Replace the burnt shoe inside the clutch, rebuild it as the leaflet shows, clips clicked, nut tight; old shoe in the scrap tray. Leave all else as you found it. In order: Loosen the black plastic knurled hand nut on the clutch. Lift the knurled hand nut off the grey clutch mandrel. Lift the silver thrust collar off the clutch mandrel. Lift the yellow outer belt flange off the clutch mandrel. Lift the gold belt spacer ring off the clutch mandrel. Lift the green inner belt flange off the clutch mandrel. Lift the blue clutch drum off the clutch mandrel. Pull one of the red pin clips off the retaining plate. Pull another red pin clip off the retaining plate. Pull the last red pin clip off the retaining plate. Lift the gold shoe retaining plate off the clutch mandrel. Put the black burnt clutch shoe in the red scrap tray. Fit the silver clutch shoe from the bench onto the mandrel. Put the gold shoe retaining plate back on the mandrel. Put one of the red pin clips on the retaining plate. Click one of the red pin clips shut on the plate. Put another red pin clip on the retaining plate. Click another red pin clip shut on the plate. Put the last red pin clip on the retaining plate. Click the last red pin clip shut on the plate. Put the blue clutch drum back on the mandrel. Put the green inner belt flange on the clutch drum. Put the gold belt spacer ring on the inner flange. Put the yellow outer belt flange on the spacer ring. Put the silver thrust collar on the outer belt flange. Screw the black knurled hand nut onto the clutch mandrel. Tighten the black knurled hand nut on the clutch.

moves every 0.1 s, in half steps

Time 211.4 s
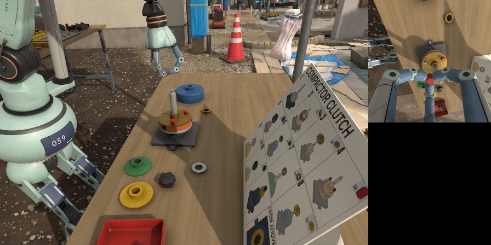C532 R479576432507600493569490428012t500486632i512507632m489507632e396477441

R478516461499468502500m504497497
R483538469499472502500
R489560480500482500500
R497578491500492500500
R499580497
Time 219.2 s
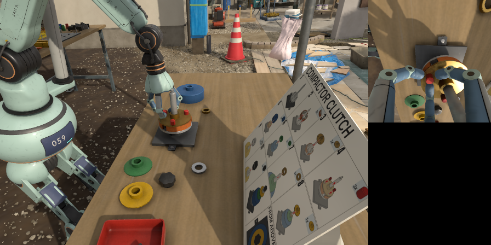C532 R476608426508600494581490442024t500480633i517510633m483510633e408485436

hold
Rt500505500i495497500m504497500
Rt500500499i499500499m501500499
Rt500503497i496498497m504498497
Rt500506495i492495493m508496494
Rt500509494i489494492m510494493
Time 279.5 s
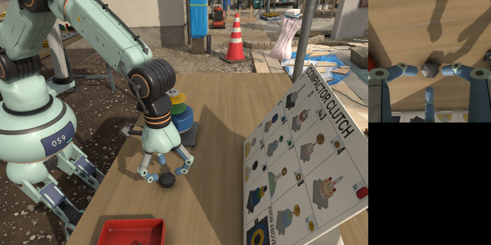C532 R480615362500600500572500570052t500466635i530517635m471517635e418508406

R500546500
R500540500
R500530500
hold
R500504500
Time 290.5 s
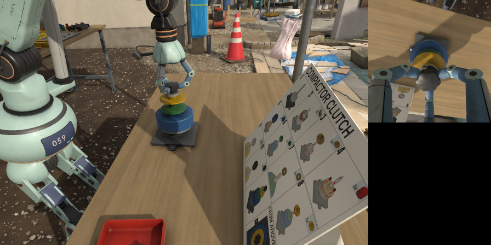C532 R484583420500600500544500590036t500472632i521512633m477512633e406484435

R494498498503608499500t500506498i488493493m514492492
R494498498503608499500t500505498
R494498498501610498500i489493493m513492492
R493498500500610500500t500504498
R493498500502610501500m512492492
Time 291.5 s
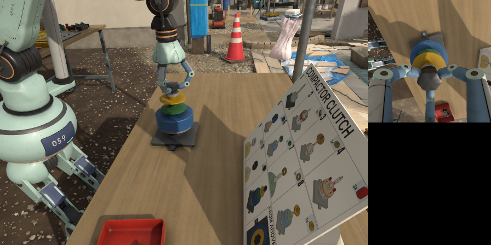C532 R484583420500600500552500415036t500473632i522513633m479514633e406484435

R493498503501610498500
R495498504503608499500i485493492
R495498504502608501500m512491492
R495496504500608500500i485493491
R497496505500610500500
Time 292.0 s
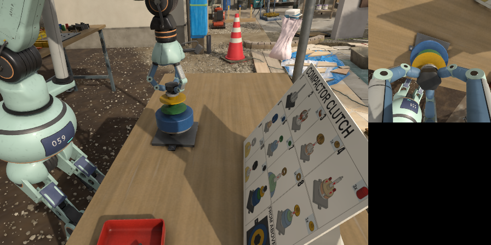C532 R484583420500600500454500411036t500472633i523512633m479513632e406484435

R497498505500608500500
R498498503500610500500
R498496503501608498500
R498496503501602498500
R499496502500566500500
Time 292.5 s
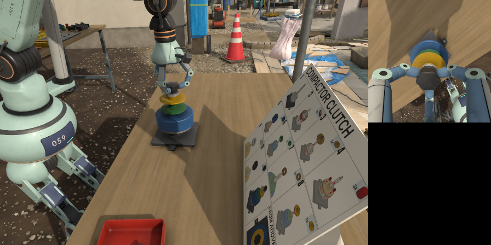C532 R484583420501600500400501491036t500471633i522511633m479512632e405483435

hold
hold
hold
Rt500504499i492497497m507496497
Rt500500499i499500500m501500500
Rt500498500i502501500m498501500
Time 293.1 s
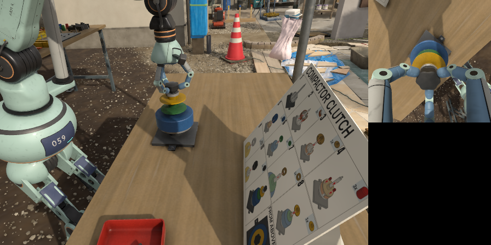C532 R484583420500600500400500500038t500470633i523512634m478512633e405483435

R499498502t500496499i503502499m497502499
Rt500494503i507505501m493504501
Rt500496502i507505502m493504502
Rt500499501i504503501m495503502
Rt500501500
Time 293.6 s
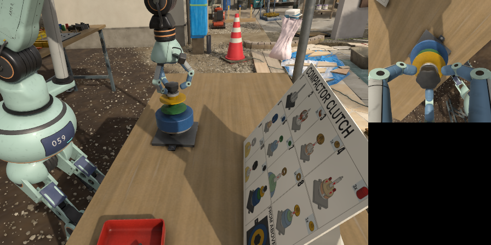C532 R484582420500600500400500500053t500464635i530517635m471516634e405483435

R501500498500492500500
R504500498500478500500t500501500
R504500498500452500500
R501502498499422502500
R500502500499402502500
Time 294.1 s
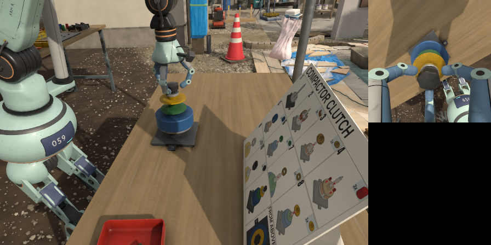C532 R484582420500600500406500465052t500466635i530517634m470517635e406484435

R500500500500396500500
R500500500500396500500
R500500500500396500500
R500500500500396500500
R500500500498396499500
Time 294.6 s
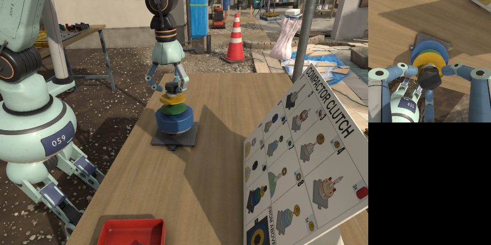C532 R484582420500600500477500403052t500466635i530517634m470517635e406484435

R500500500497396501500
R500500500499396502500
R500500500500398500500
R500500500500398500500
R500500500499396502500
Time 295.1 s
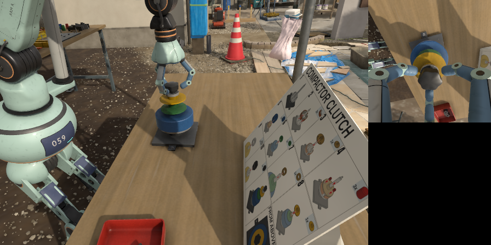C532 R484582420501600500567500426052t500466635i530517634m470517635e406484435

R500500500499396502500
R500500500500396500500
R500500500500394500500
R500500500497394501500
R500500500497396501500
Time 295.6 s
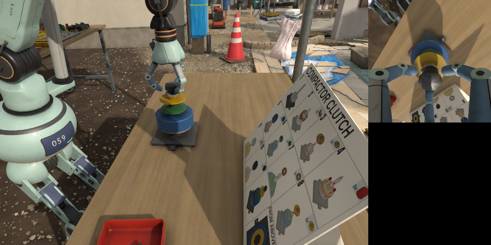C532 R484582420500600500599500516052t500466635i530517634m470517635e406484435

R500500500500398500500
R500500500500396500500
R500500500499396502500
R500500500499396502500
R500500500500394500500
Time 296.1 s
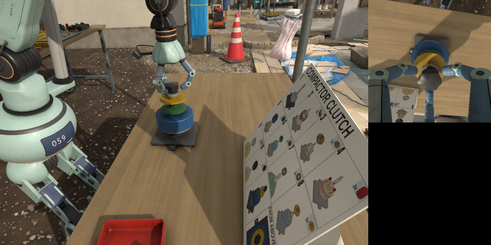C532 R484582420500600500543500590052t500466635i530517634m470517635e406484435

R500500500498396499500
R500500500498396499500
R500500500499396502500
R500500500499420502500
R500500500500460500500
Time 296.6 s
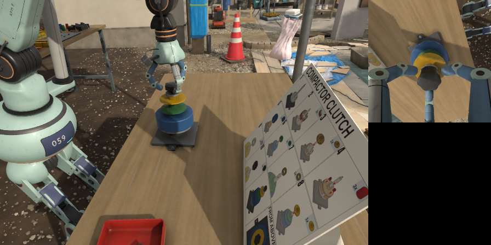C532 R484582420500600500454500589052t500466635i530517634m470517635e406484435

R500500500500490500500
hold
hold
Rt500505498i495498498m505498498
hold
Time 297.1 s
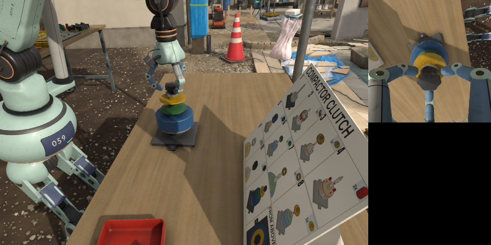C532 R484582420500600500450500587047t500469634i528516634m472516634e406484435

Rt500504498
Ri495497499m504497499
Rm505497500
Rt500498501i496498500m502499500
Rt500501499i495497497m506496496
Rt500506497i489494493m512493492
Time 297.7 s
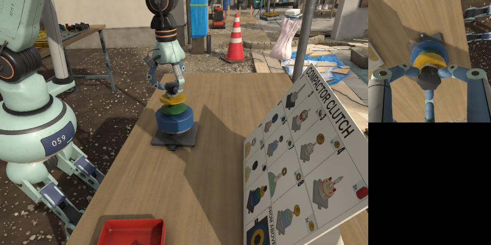C532 R484582420500600500451500587039t500470633i522513633m476513633e406484435

R501500498500508500500t500509496i487492491m515492490
R501500498501524498500t500509496i486492491m516492490
R499500497501550498500t500510496i484492490m516491490
R499500497500578500500t500509496
R499500497500598500500m516490490
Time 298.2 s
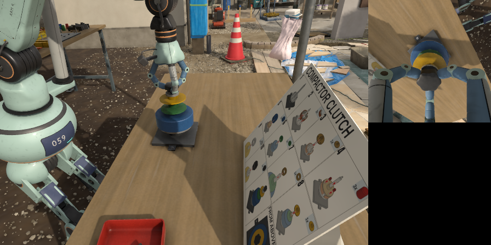C532 R484583420500600500484500599036t500473632i522512631m478513631e406484435

R499500497500604500500
R499500497503606499500
R499500497503606499500
R498500496501606498500
R497500498500608500500
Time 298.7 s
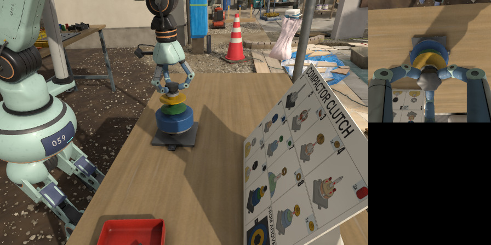C532 R484583420500600500565500576036t500473631i522512631m478513631e406484435

R497498498502606501500
R497498498503606499500
R497500498501606498500
R497498498501606498500
R497498498501606498500
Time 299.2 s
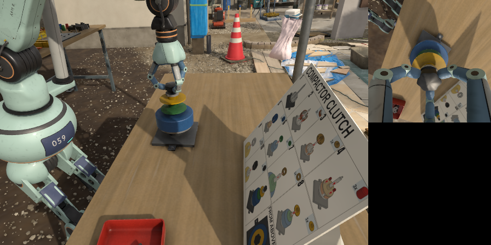C532 R485583420500600500598500478036t500473631i522512631m478514632e406484435

R497498498501606498500
R496498499503606499500i483493490m515489490
R496498499503608499500
R496498499500606500500
R497498501500606500500
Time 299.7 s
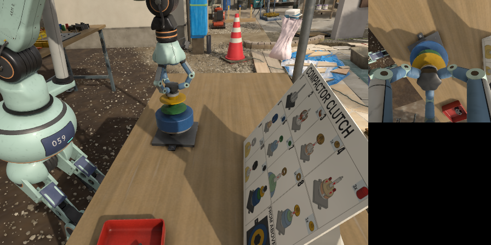C532 R484583420500600500535500406036t500473632i522512631m478513632e406484435

R497498501501604498500
R497498501501606498500
R497498501500608500500
R497498501500606500500
R499498502501604498500
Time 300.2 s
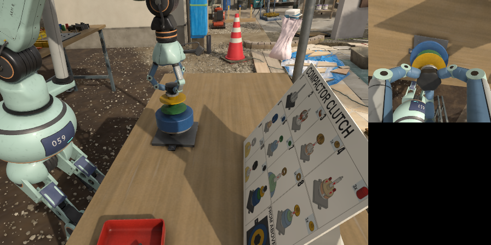C532 R484583420500600500442500418036t500473632i522512631m478513632e406484435

R499498502501604498500
R499498502500604500500
R499498502500606500500
R499498502500580500500
R500498500500538500500
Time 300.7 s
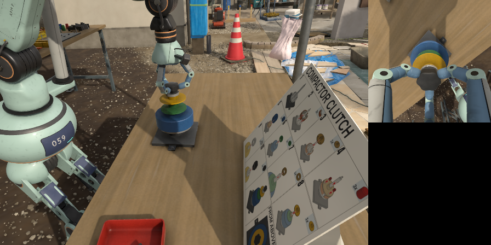C532 R484583420500600500400500496036t500473632i521512631m478512632e406484435

Rt500508497i485495492m514492492
Rt500505498i488497494m511494494
Ri487496493m512493493
Rt500507497i486495492m514492492
Rt500509496i484494491m516491491
R500498500i484493490m516491490
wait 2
Rt500505498i491496496m509495496
Rt500501500i499500500m501500500
Rt500498500i502501500m498501500
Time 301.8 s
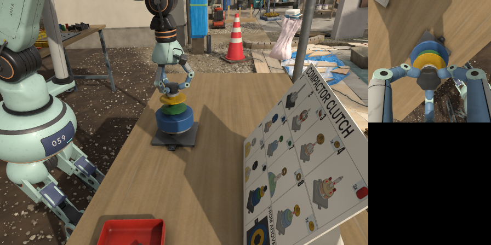C532 R484583420500600500400500500037t500472632i522513632m477513632e406484435

R500498500t500496500i503502500m497502500
Rt500493503i506504502m495503502
Rt500495502i507504503m495503503
Rt500498502i505503502m497502502
Ri502501501
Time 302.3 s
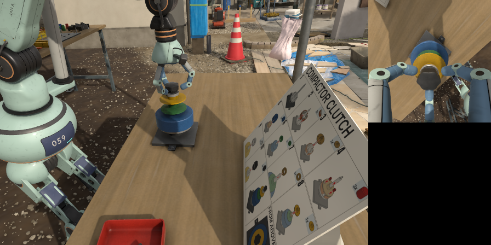C532 R484583420500600500400500500052t500466635i529517635m471516635e406484435

R500500500500492500500
R500500500500478500500
R500500500500452500500
R500500500500422500500
R500500500499402502500
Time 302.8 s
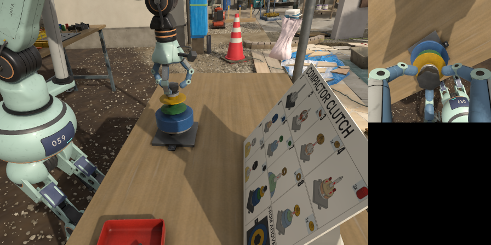C532 R484583420500600500406500466052t500466635i529517635m471516635e406484435

R500500500497396501500
R500500500500396500500
R500500500500396500500
R500500500500396500500
R500500500500396500500
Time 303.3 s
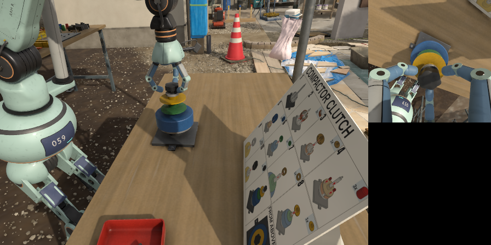C532 R484583420500600500486500401052t500466635i529517635m471517635e406484435

R500500500499396502500
R500500500497396501500
R500500500500396500500
R500500500500396500500
R500500500500394500500
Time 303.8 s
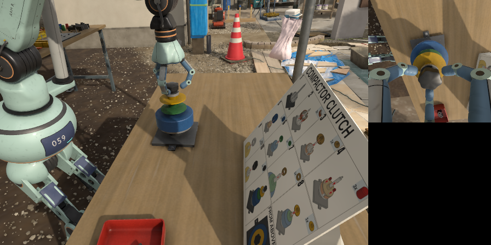C532 R484583420500600500574500433052t500466635i529517635m471517635e406484435

R500500500499396502500
R500500500499396502500
R500500500500398500500
R500500500500396500500
R500500500498394499500
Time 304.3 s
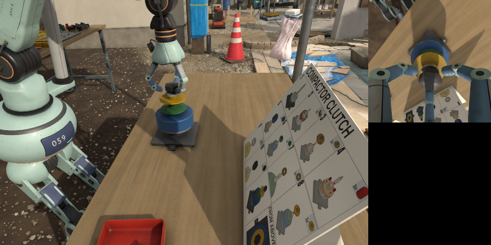C532 R484583420500600500597500525052t500466635i529517635m471517635e406484435

R500500500498396499500
R500500500499396502500
R500500500499396502500
R500500500499396502500
R500500500498396499500
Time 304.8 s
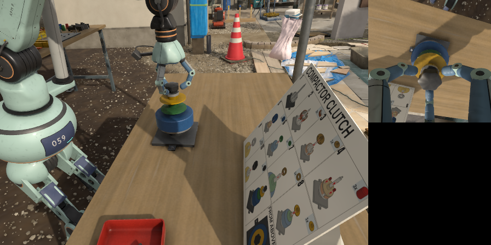C532 R484582420500600500534500594052t500466635i529517635m471517635e406484435

R500500500498396499500
R500500500499396502500
R500500500499396502500
R500500500500420500500
R500500500500460500500
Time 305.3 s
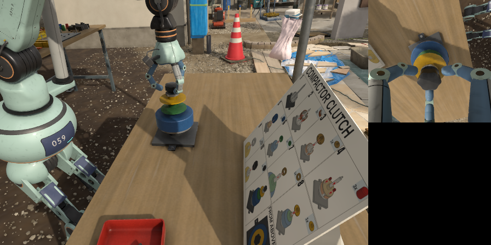C532 R484582420500600500452500588052t500466635i529517635m471517635e406484435

hold
hold
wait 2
Rt500506498i496497498m508495498
hold
Rt500504498i496498498m503499498
